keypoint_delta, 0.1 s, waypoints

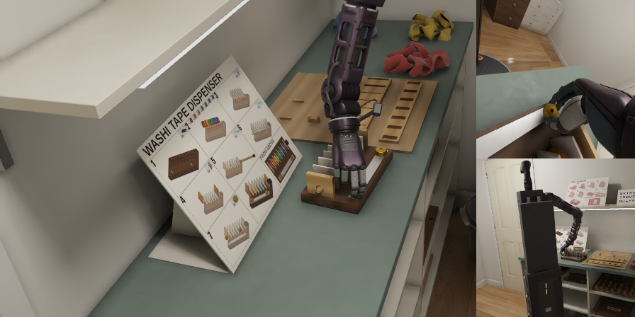R 145 740 1018, -5 100 0, 4 0 -100, 18, tips 11 24 104, 20 55 105, 5 53 105, -9 34 48, -18 34 44. Base. Camera 785, -7 53 85, 99 14 0

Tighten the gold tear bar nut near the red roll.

R503499498504500489496500519t505514496i499493498m500496498r500500500l500501499 B500500500
